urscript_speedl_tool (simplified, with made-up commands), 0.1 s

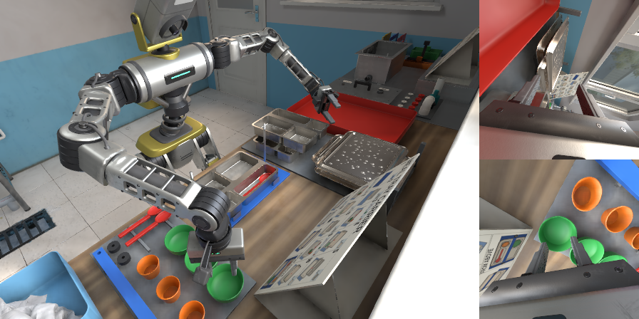R -79 554 312, -1 100 1, -100 -1 -4, 44. L 353 522 953, 24 21 -95, 5 -98 -21, 72. Base. Camera 1448, -4 61 79, 100 7 0

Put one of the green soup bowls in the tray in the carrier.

right: speedl(in_tool([0.006, -0.006, 0.000, 0.00, 0.00, 0.00]), a=5)
right: rq_move(153)
left: speedl(in_tool([0.057, -0.035, 0.090, -0.16, 0.53, -0.14]), a=5)
left: rq_move(88)
set_base([0.000, 0.000, 0.00])
